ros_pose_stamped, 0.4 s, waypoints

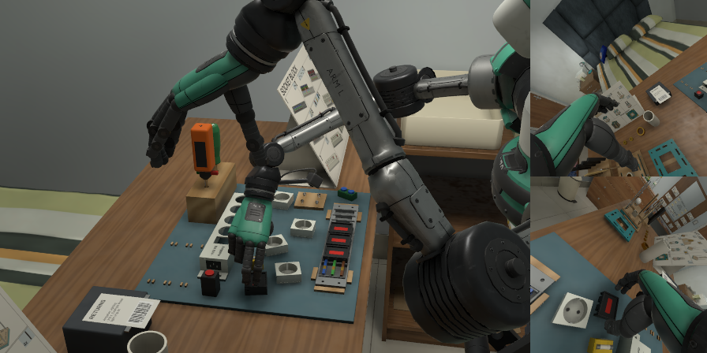R 535 -39 55, 12 -1 -99, -2 100 -1, 59, tips 15 10 124, 24 83 125, 6 84 125, -10 40 66, -21 39 60. L 496 299 462, 1 0 -100, -100 0 -1, 96, tips 15 12 123, 21 -106 124, 4 -106 125, -13 -107 122, -28 -104 102. Base. Camera 286 948 775, 20 -87 -45, -98 -20 -3
right_pose: {position: {x: 0.5348, y: -0.0393, z: 0.0553}, orientation: {x: -0.010, y: 0.998, z: -0.004, w: 0.060}}
right_gripper: {position: 0.0588}
right_thumb: {thumb_x: 0.0151, thumb_y: 0.0099, thumb_z: 0.1244}
right_index: {index_x: 0.0236, index_y: 0.0834, index_z: 0.1252}
right_middle: {middle_x: 0.0061, middle_y: 0.0841, middle_z: 0.1250}
right_ring: {ring_x: -0.0099, ring_y: 0.0402, ring_z: 0.0658}
right_little: {little_x: -0.0215, little_y: 0.0387, little_z: 0.0598}
left_pose: {position: {x: 0.4963, y: 0.2986, z: 0.4620}, orientation: {x: -0.707, y: 0.707, z: -0.003, w: 0.000}}
left_gripper: {position: 0.0960}
left_thumb: {thumb_x: 0.0151, thumb_y: 0.0120, thumb_z: 0.1231}
left_index: {index_x: 0.0211, index_y: -0.1057, index_z: 0.1242}
left_middle: {middle_x: 0.0040, middle_y: -0.1062, middle_z: 0.1253}
left_ring: {ring_x: -0.0125, ring_y: -0.1069, ring_z: 0.1216}
left_little: {little_x: -0.0281, little_y: -0.1044, little_z: 0.1022}
base: {forward: 0.0000, left: 0.0000, turn_left: 0.000}

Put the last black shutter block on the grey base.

right_pose: {position: {x: 0.5346, y: -0.0391, z: 0.0509}, orientation: {x: -0.111, y: 0.994, z: -0.001, w: 0.000}}
right_gripper: {position: 0.0591}
right_thumb: {thumb_x: 0.0153, thumb_y: 0.0094, thumb_z: 0.1244}
right_index: {index_x: 0.0239, index_y: 0.0834, index_z: 0.1252}
right_middle: {middle_x: 0.0061, middle_y: 0.0844, middle_z: 0.1250}
right_ring: {ring_x: -0.0100, ring_y: 0.0402, ring_z: 0.0657}
right_little: {little_x: -0.0212, little_y: 0.0387, little_z: 0.0599}
left_pose: {position: {x: 0.4963, y: 0.2988, z: 0.4621}, orientation: {x: -0.708, y: 0.707, z: 0.000, w: 0.000}}
base: {forward: -0.0003, left: 0.0001, turn_left: -0.001}
